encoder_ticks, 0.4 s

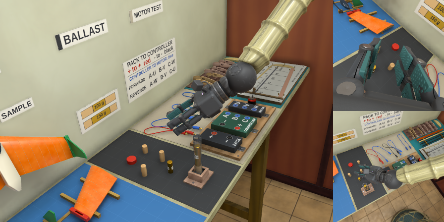R joints 135 -10 60 105 44 27 110, 614 435 1036, 51 66 -56, 80 -61 1, 39. Torso joints 553. Camera -6 927 1518, 70 -52 -49, -63 -77 -8
3588,1937,2725,3248,2554,2353,3305,39,553

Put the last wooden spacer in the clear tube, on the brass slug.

3488,1931,2678,3142,2491,2307,3276,39,554
